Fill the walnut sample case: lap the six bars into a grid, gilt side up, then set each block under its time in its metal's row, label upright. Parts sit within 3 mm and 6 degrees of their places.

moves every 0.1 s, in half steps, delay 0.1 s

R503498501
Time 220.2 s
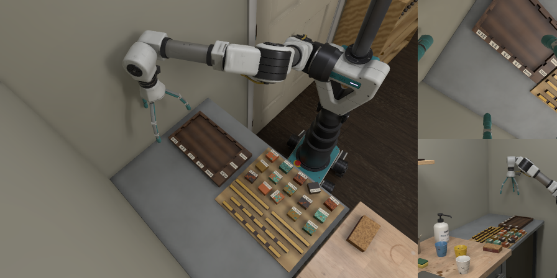C560 R436721401500600500580500440175t500404700i583548700m417548700e529654397

B498504500
B494513500
R509494499 B489525500
B484537500
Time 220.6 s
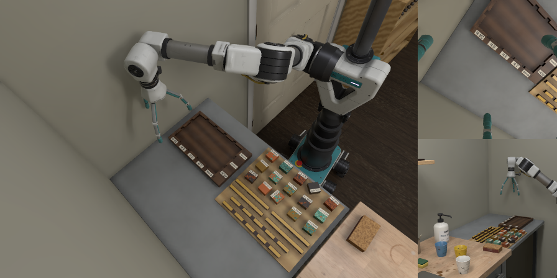C560 R438722402501600500580499440175t500404700i583548700m417548700e532654397

B480547499
B477553499
B475556499
B475555500
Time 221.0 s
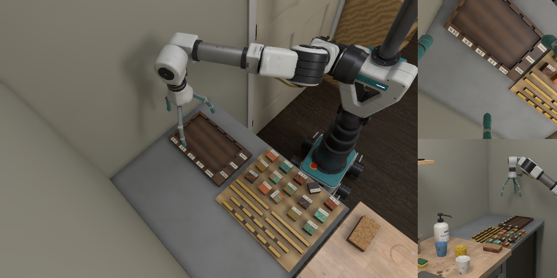C560 R463721395500600500580500440175t500404700i583548700m417548700e554653391

B477550500
B480543500
R491504508 B484535499
B489524499
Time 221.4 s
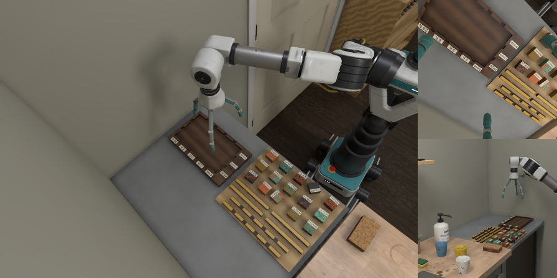C560 R486720390500600500580500440175t500404700i583548700m417548700e576654386

B494512500
hold
hold
hold
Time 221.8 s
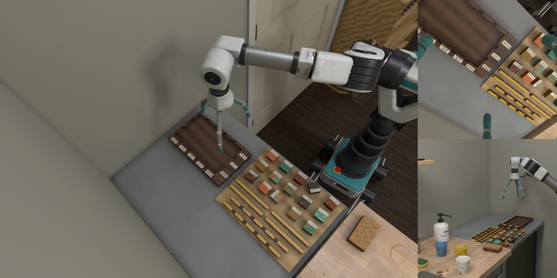C560 R490721390500600500580500440175t500404700i583548700m417548700e582654386

hold
hold
hold
hold
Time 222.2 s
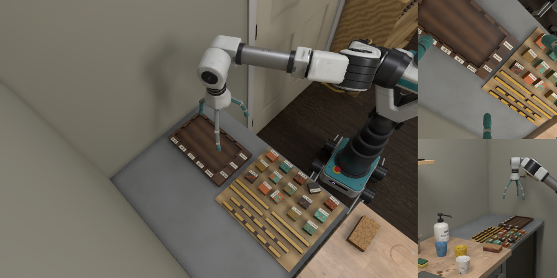C560 R489721390500600500580500440175t500404700i583548700m417548700e582654386

hold
hold
hold
R484484501509500511500t500504500i497498500m503498500
R463468498521502522500t500509500i492495500m508495500
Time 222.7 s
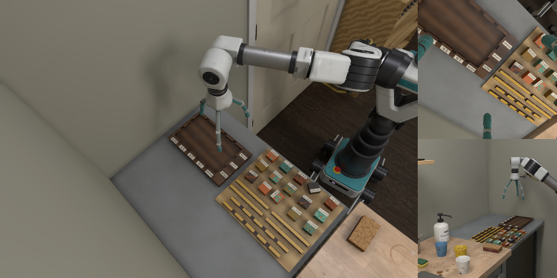C560 R490721390500600500580500440175t500404700i583548700m417548700e583654385

R436444489538502540500t500512500i490494500m510494500
R419426481549502554500t500511500i490495500m510495500
R413412466557498563500t500511500i490495500m510495500
R415406453561496568500t500511500i491495500m509495500
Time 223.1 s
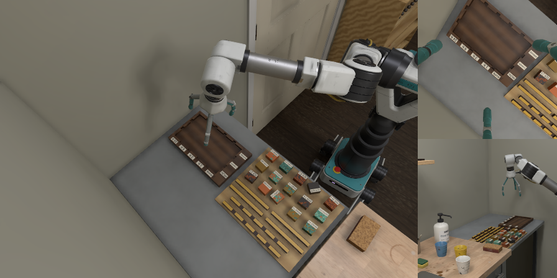C560 R476712390478595522575531442149t500419700i570541700m430541700e584659380

R421408437562494570500t500511500i491494500m509494500
R428412425563492571500t500511500i491494500m509494500e502588451
R436418415564490573500t500511500i490494500m510495500
R440426411563488576500t500511500i490495500m510495500
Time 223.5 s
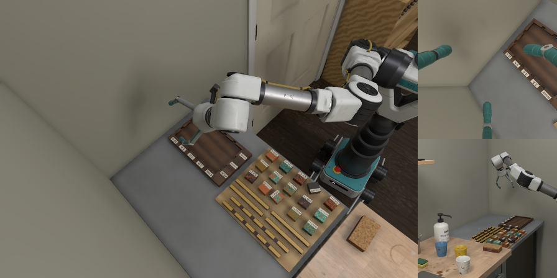C560 R460695381444565551555575465119t500434700i558533700m442533700e586672372

R441434409565484577500t500511500i490495500m510494500
R441442412565482577500t500511500i490494500m510494500
R440444422567478578500t500511500i490494500m510494500
R441444435567476578500t500512500i490494500m510494500
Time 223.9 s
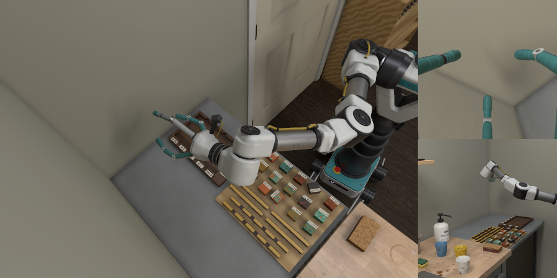C560 R447680367421513560518598501089t500449700i545526700m455526700e585691365

R442438452569472577500t500512500i490494500m510494500
R450430463572470575500t500512500i489494500m511494500
R463420472575468571500t500512500i489494500m511494500e431640540
R478414476577468564500t500513500i489494500m511494500
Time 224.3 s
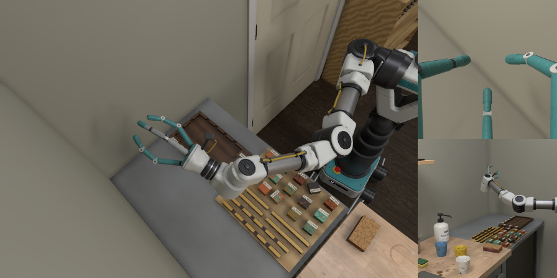C560 R437665357420457541473588539058t500466700i531518700m469518700e578714365

R497408473579468559500t500511500i489494500m511494500
R517410467581468552500t500508498i490494497m510494497
R537418457582470545500t500502500i499499500m501499500
R552432445583472537500i500500501m500499500
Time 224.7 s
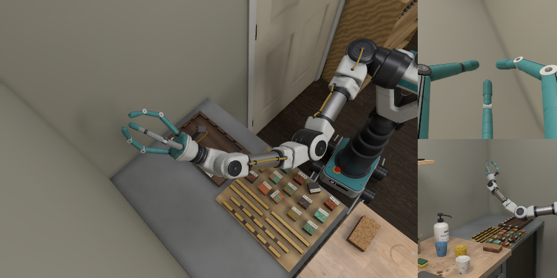C560 R437649349436423499440550563028t500479699i518510698m482510698e566736375

R565450434583474532500i501500501m499500501
R574470426582478528500
R575496420581480522500
R575516418577482516500
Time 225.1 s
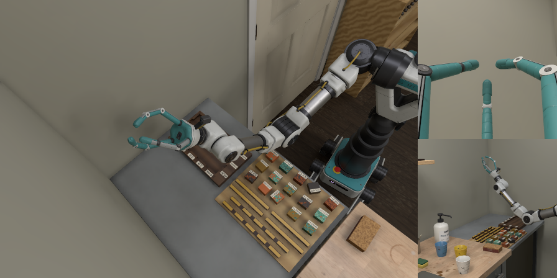C560 R447641334452425454426507567031t500478700i519511699m481510699e549750398

R573536422575484513500
R569552427573486510500
R562564434568490506500
R557572441564490504500
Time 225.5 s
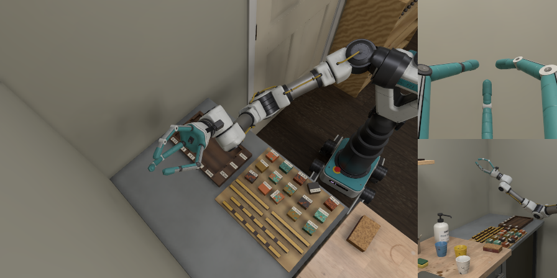C560 R459649318461449424421476557030t500478700i519510699m481510699e532745427

R552580447562492503500
R547582455559492502500
R544590462558492501500e479368578
R546596465558492498500e489372560
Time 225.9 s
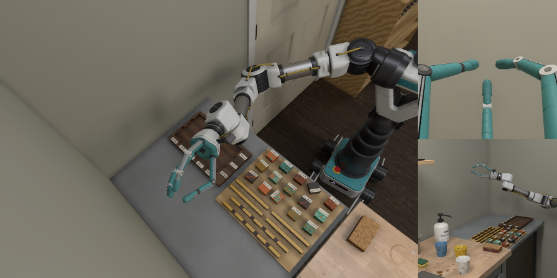C560 R467665307465477409420458542030t500478700i519511699m481510699e524728445

R547604470560492497500e497380543
R551610472561492499500e501396521
R553618475563492497500e505410504
R557626477565490498500e506428484
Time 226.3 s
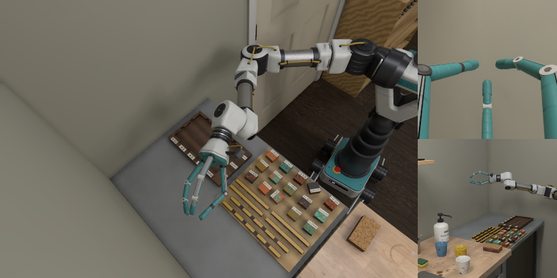C560 R474685301468509406418448523030t500478700i519510699m481510699e523709453

R563630483567488497500e506442470
R569632489569488496500
R572632496571486495500
R573630503571486495500
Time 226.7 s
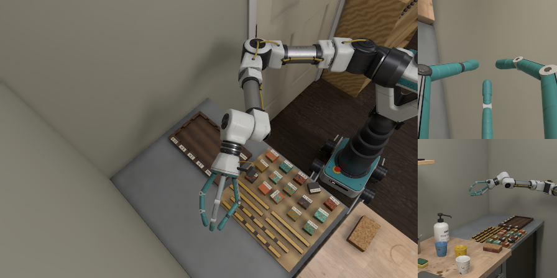C560 R484710299474544414416445497030t500478700i519511699m481510699e524699450

R577624512572484496500
R580620520573482495500
R585610528576480496500
R588602536579478497500
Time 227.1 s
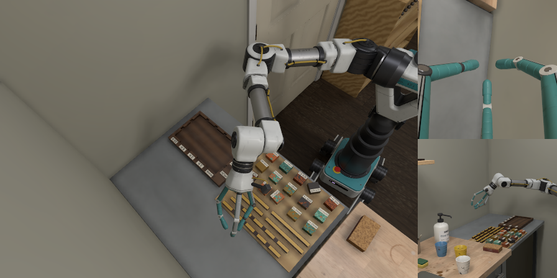C560 R497734302483576437417455468030t500478700i519510699m481510699e526694439

R592590543582474497500
R591576548579474497500e542466392
R580554546570476498500
R562534541557482499500
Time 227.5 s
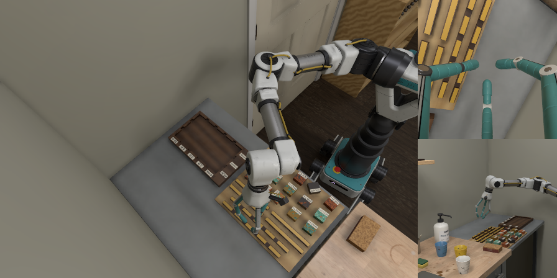C560 R513751312492597475423478440030t500478700i519510699m481510699e530690423

R539514527535488499500
hold
hold
R504498502503500501500
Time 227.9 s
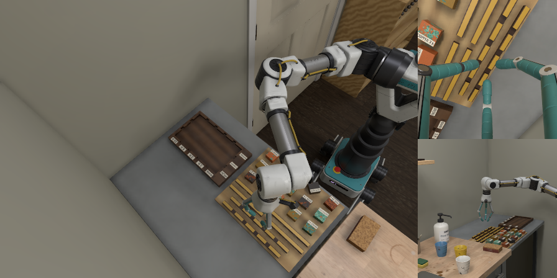C560 R519755317494600495427492432030t500478700i519510699m481510699e535687414

hold
hold
hold
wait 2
R504496500
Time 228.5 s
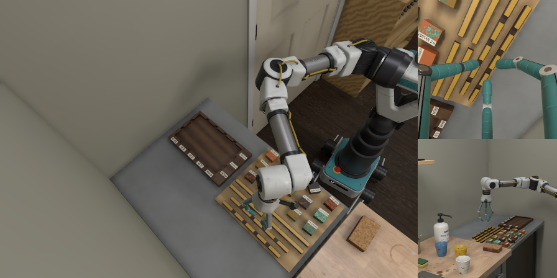C560 R519755318493600495427492432030t500478700i519510699m481510699e535687413

R507494500
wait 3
R503498501
hold
R501512502
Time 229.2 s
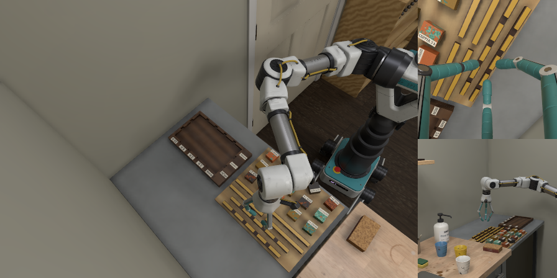C560 R519754317493600495427492432030t500478700i519510699m481510699e535686413

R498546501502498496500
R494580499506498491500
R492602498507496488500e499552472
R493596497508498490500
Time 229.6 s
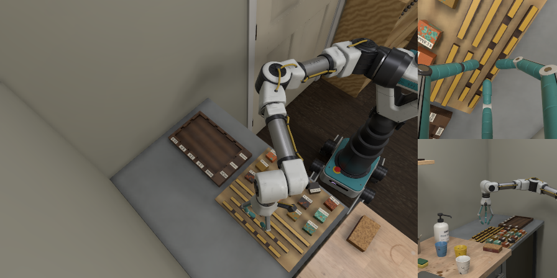C560 R519763318496600497428496431030t500478700i519510699m481510699e535690412

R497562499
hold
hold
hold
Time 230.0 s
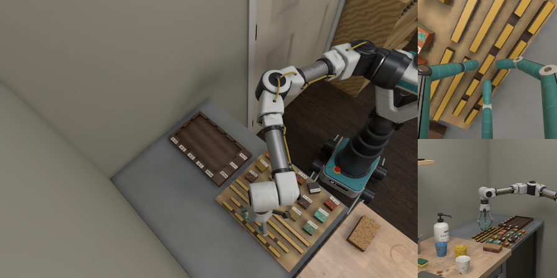C560 R518774317500600500428500430030t500478700i519510699m481510699e535696408

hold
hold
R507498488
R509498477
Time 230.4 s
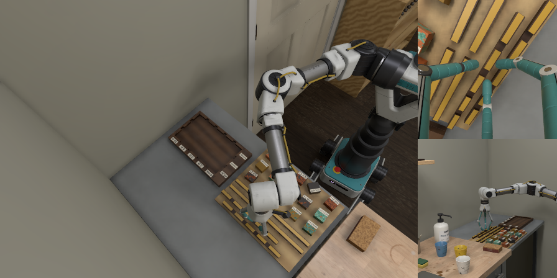C560 R518774317500600500428500430030t500478700i519510699m481510699e535696408

R511498476
R507498486
hold
hold
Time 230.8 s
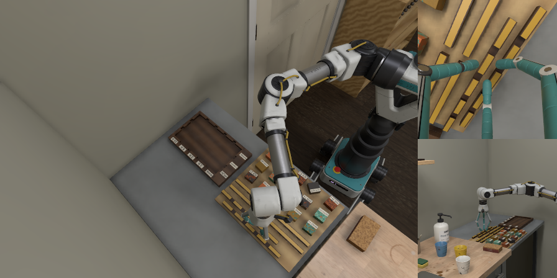C560 R519774314500600500428500430030t500478700i519510699m481510699e537696405

R502514499
R502528499
R503536501
R501530502
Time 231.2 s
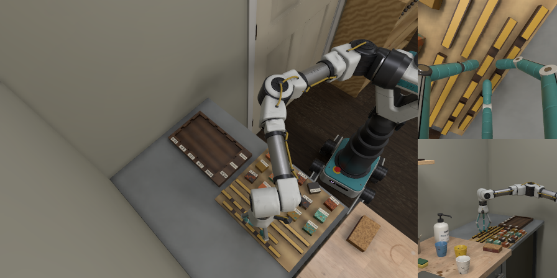C560 R519777314500600500428500430030t500478700i519510699m481510699e537698405

R501522502
R503514501
hold
hold
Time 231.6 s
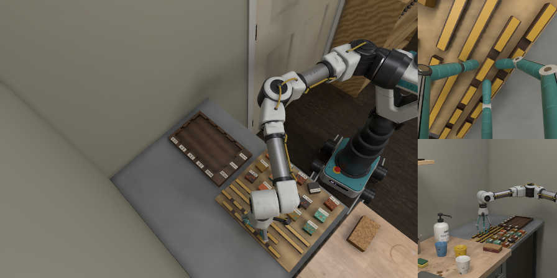C560 R519781314500600500428500430030t500478700i519510699m481510699e536700404

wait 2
Rt500506499i496498500m504499500
hold
Rt500505500i496498500m504498500
Rt500499500i496498500m504498500
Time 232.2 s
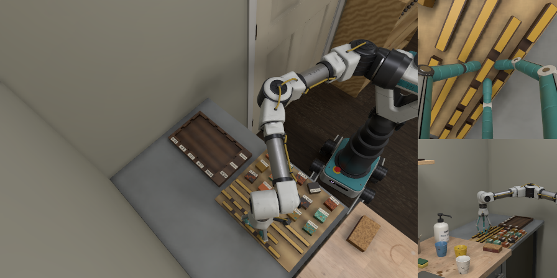C560 R519782314500600500428500430023t500483699i516509699m484509699e536700404

Rt500501500i499499500m501499500
Rt500507497i493495497m507495497
Rt500514496i485491494m514491494
Rt500517494i482489492m518489492
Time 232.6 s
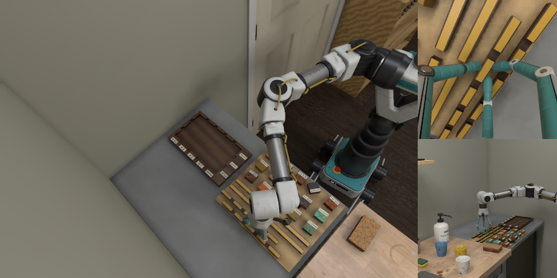C560 R519781314500600500428500430016t500484699i511508698m489508698e536700404

R503484501i488489494m512489494
R503458501t500519494i493488496m508489496e506482498
R493438522498498501500t500518494m507488496e494470520
R478430557t500517494i494487496m507487496e477464560
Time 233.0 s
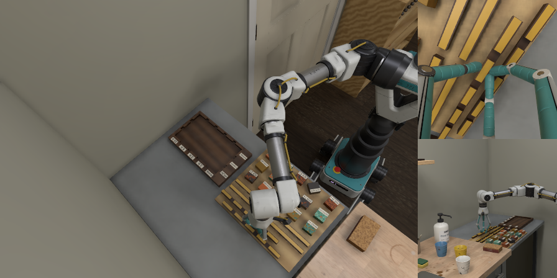C560 R519778314500600500428500430009t500485699i505507696m495507696e537699405

R459442598498500504500e458472601
R446464626498500504500i495486496m506486496e450488625
R440482639496500505500i488490494m511490494e452500639
R438492643e461504642
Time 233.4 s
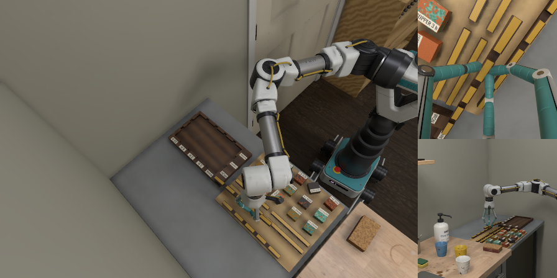C560 R511770330498600498429497430009t500484699i505506697m495506697e531694419

R438494643498500504500
R438496643498500504500
R439498642498500504500
R438498643498500504500
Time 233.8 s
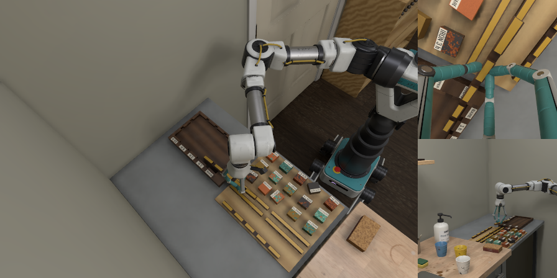C560 R500769354495600496429494430009t500485698i504507696m495507697e525695444

R438496643496500505500
R438496643497500507500
R438496643
R439498642499500506500
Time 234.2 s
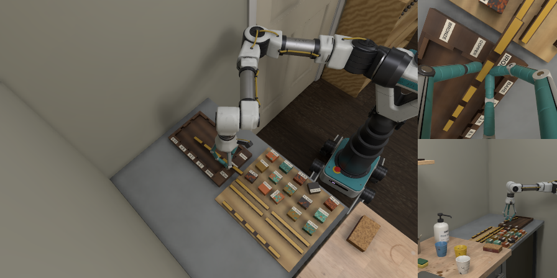C560 R488769378492599493429490430009t500485698i504507696m495507697e525700468

R440498639498500504500
R445498631498500504500
R451502613498500504500
R465508585
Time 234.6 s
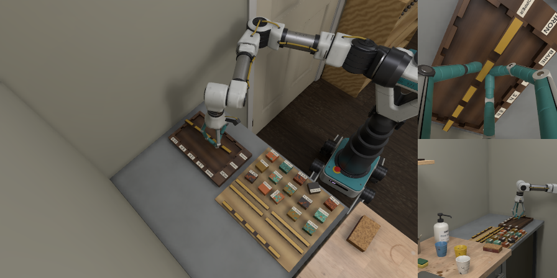C560 R478769402490599491429487430009t500485698i504507696m495507697e530705486

R478510555499500503500
R490506528
hold
hold
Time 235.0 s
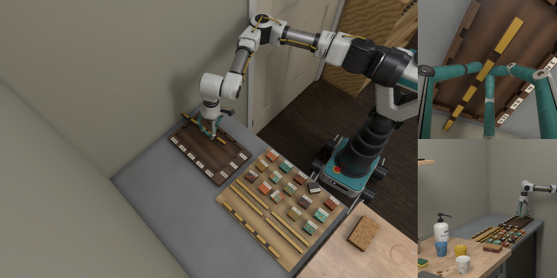C560 R474771411489599490430485430009t500485698i505507696m496507696e533708494

hold
R503506501507502507500
R502512499513504513500
R503516498518506520500
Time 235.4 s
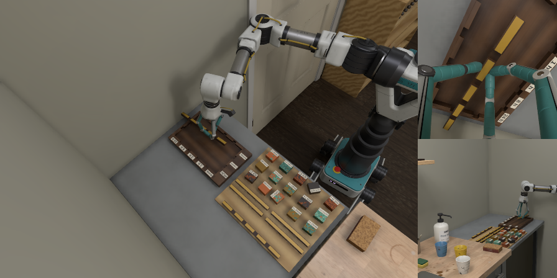C560 R474772411487599492430485430009t500485698i505507696m496507696e533708494

R503516498518506520500
R503516501
R501516502507502507500t500516495i488488494m509488495
R500518504
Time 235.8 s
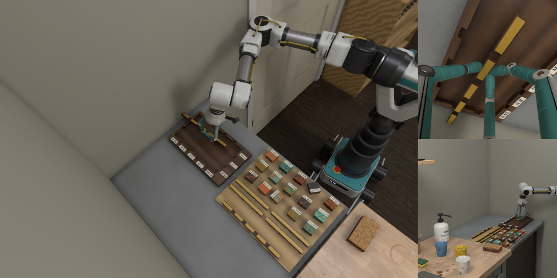C560 R474774410478598501429485431009t500485698i505507696m496507696e532708492

R501516504
R502510503i488489495m510489495
R503506501
R504504500
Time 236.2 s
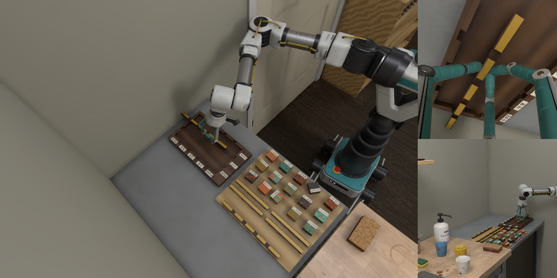C560 R474777410477597502429485431009t500484699i505507697m497507696e532709492

R503504501
R505502504e498496501
R506502506e501496504
hold
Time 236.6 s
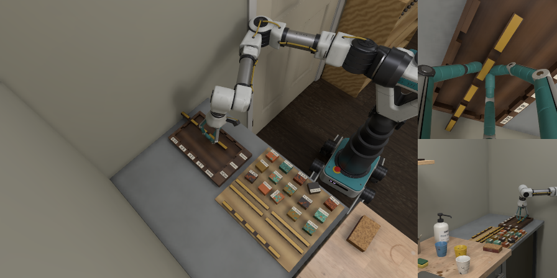C560 R474778410477597502429485431008t500484699i505507697m497507696e532709492

hold
hold
hold
R498502501508500490500
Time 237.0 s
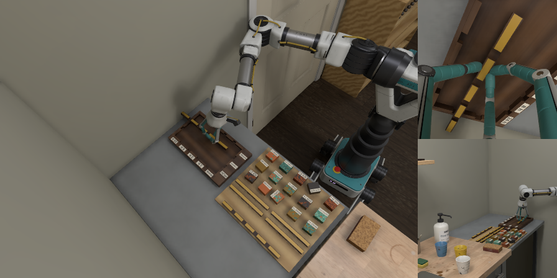C560 R474778411477597502429485431009t500484699i505507697m497507696e532709492

R496508498515500483500
R494512494517500479500
R494512494517502482500i487489493m509489495
R497508499511502488500
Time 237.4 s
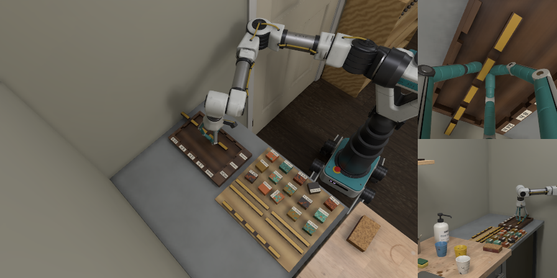C560 R474779410486599509429496430008t500484699i506507697m497507696e529707486

hold
hold
hold
R502492503
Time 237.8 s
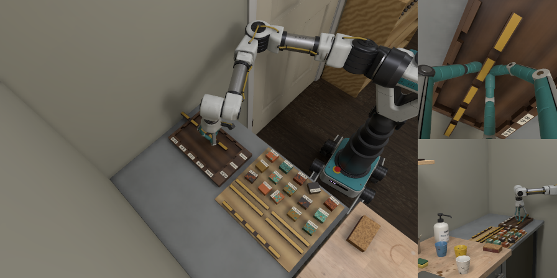C560 R474780410490599513428501430008t500484699i505507697m497507696e528706481

R502480503500500500500
R502470503
R502464503
hold
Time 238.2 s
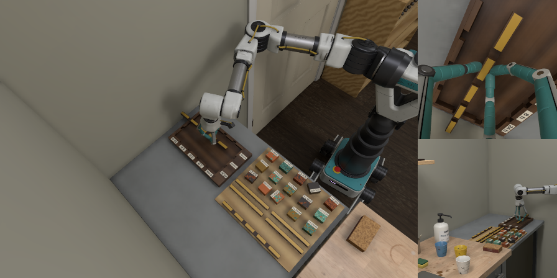C560 R474777410490599512428502430008t500484699i505507697m497507696e528705482

R501484502
hold
hold
hold
